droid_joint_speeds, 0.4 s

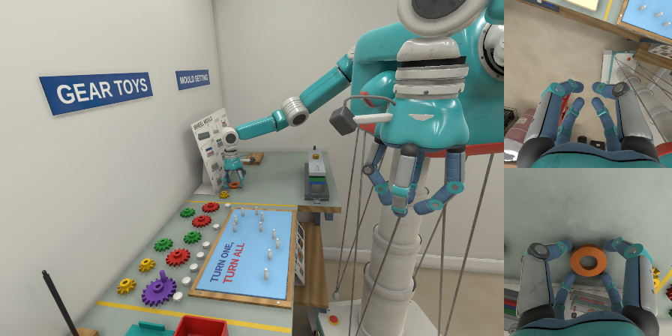R joints 46 21 -24 41 36 -80 -27, 555 -313 15, 0 0 -100, 80 61 -1, 64, tips 0 -39 123, 39 0 123, 0 39 123, -39 0 123. L joints 24 97 -19 128 -81 88 -1, 314 413 313, 0 0 -100, 72 -70 0, 21, tips 0 18 123, 18 0 123, 0 -17 123, -17 0 123. Torso joints 566. Base. Camera 510 667 477, -3 -93 -37, -100 6 -7

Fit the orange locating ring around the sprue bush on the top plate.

[0.00, 0.00, 0.00, -0.01, 0.00, 0.00, 0.02, 0.57, 0.000, 0.013, 0.000, -0.014, 0.000, 0.001, 0.000, -0.013, -0.001, 0.013, 0.000, 0.000, 0.00, 0.00, 0.00, 0.00, 0.00, 0.00, 0.00, 0.83, 0.000, 0.000, 0.000, 0.000, 0.000, 0.000, 0.000, 0.000, 0.000, 0.000, 0.000, 0.000, 0.000, 0.000, 0.000, 0.000]
